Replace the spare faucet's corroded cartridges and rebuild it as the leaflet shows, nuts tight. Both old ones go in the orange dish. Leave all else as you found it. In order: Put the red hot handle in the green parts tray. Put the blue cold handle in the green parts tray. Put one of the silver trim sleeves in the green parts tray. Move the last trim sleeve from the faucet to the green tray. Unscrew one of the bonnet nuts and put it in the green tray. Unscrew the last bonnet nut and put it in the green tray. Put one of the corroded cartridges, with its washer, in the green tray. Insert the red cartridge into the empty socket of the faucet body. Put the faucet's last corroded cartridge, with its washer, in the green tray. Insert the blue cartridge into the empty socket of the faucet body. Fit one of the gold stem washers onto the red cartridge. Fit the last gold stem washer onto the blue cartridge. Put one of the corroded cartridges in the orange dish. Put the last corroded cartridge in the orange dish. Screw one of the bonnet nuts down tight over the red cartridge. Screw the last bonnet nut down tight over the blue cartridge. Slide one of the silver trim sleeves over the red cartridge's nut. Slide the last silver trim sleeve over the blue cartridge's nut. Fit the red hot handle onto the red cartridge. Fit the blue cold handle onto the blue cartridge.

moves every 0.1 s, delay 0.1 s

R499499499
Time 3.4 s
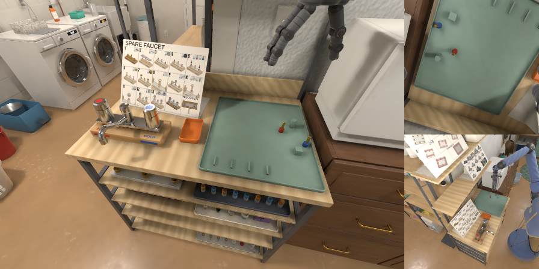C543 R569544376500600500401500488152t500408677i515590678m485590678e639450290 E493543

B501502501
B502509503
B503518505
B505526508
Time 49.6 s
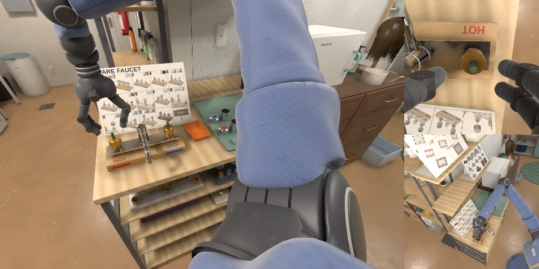C537 R420589379500600500406500466061t500458676i515541678m485541678e525470389 E444537

hold
hold
R500507500t500505500i500495500m500495500
R500516500
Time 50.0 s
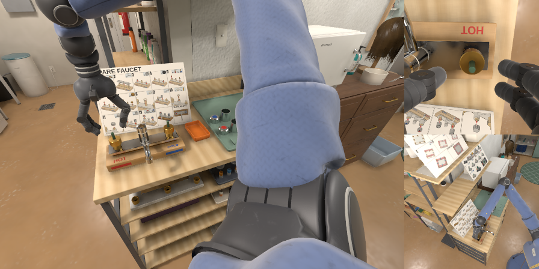C537 R420589379500600500406500466060t500458676i515541678m485541678e525470390 E444537

R500524499t500505500i500495500m500495500
R500528499t500501500i500499500m500499500
R500524498t500505499i500496499m500495499
R500517498t500502500i500497500m500497500
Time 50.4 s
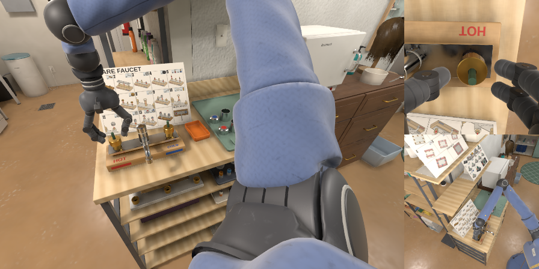C537 R420600379500600500406500466051t500463677i515536678m485536678e522473392 E444537

R501508498t500506499i500495499m500495499
Rt500500501i500499500m500499500
hold
Ri500501501
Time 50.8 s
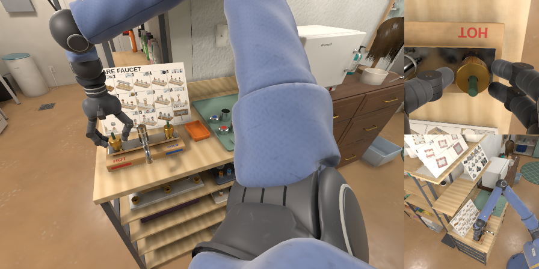C537 R420604379500600500406500466043t500466676i515533677m485532678e521476393 E444537

Rt500504500i500497501m500496500
R500499498500499500500t500506499
R500499498500498500500t500506500i500495500m500495500
R500498498500498500500t500505500i500495500m500496500
R500498498500498500500t500499500i500495500m500496500
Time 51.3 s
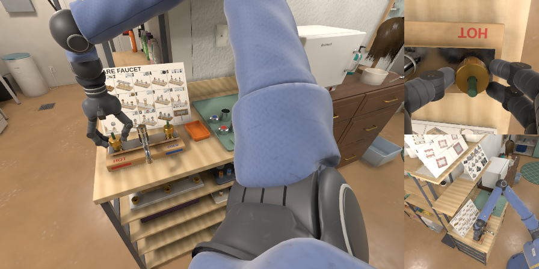C537 R420604379500600500406500465038t500469677i515531678m485529678e521476393 E444537

R500498499500498500500i500495500m500496500
R500499499500496500500t500499499i500495500m500501500
R500499499500487500500t500504499i500498499m500499500
R500499499500477500500t500510498i500494498m500495499e501501501
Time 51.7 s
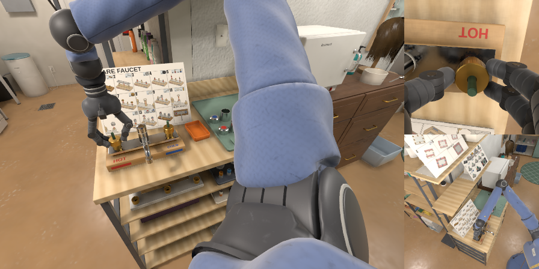C537 R420604379500600500408500461035t500468677i515526679m485526678e521475393 E444537

R501498499500466500500t500515496i500490497m500490497
R500498499500457500500t500515496i500490497
R500498498501453500500i500489496m500490497
R500498498501452501500i500488496e498494496
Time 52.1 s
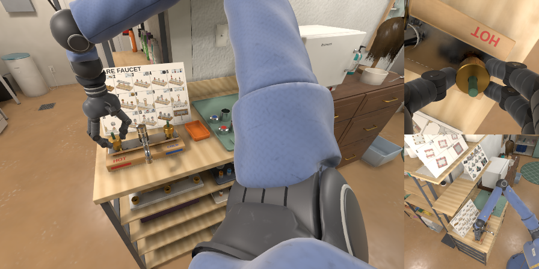C537 R420604379500600499437500423031t500472676i515525678m485525678e521473392 E444537

R500498498500452500500t500514495
R500498499500452500500
R500498499500452500500e498494495
R500498498500452500500
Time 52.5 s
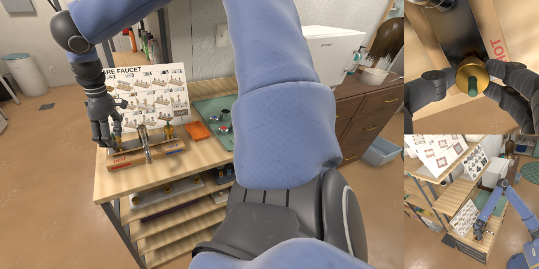C537 R420604379500600499503499400031t500472676i515525678m485525678e519469389 E444537

R500498498501453500500
R500498498501452501500
R500498498500452501500e498494495
R500498499500452500500
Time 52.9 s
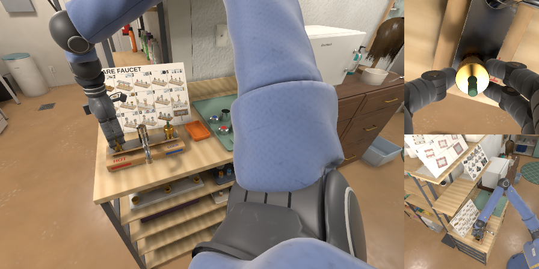C537 R420604379500600500561500421031t500472676i515525678m485525678e518465385 E444537

R500498499501450500500
R500498498501450500500
R500498498500450500500e497494494
R500498499500450500500
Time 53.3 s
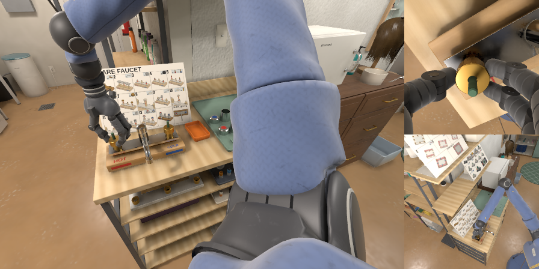C537 R420604379501600500600499492031t500472676i515525678m485525678e515460381 E444537

R500498499500450501500
R500498498500451501500e498494494
R500498499500452500500e499499499
R500498499500452500500e500502502
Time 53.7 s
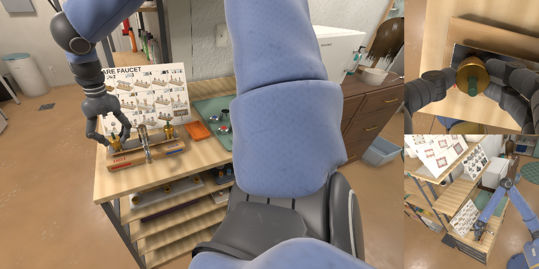C537 R420604379500600500579500561031t500472676i515525678m485525678e514457377 E444537

R500498499500452501500e501502502
R500498499500452501500e501502502
R500498499501453500500e500502502
R500498499501457500500e500502503
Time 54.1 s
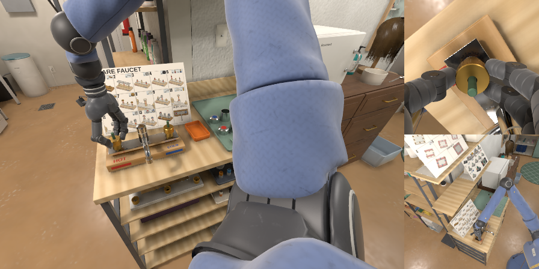C537 R420604379500600500519500598031t500472676i515525678m485525678e514456377 E444537

R500498499500474500500
hold
hold
Rt500513496i500489497
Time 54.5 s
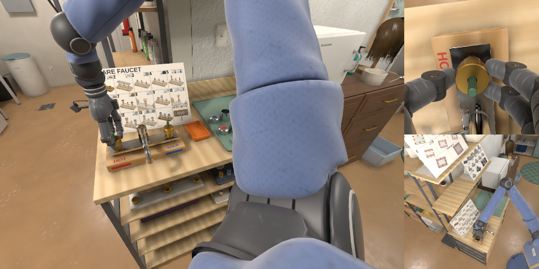C537 R420604379500600500478500598031t500472676i515525678m485525678e514456377 E444537

Rt500506499i500495499m500495499e503507507
R499498498500503500500t500499500i500501500m500501500e505512512
R499498498500510500500t500499500i500502500m500502500e509522522
R499498498500519500500t500497500i500503500m500503500e512532530
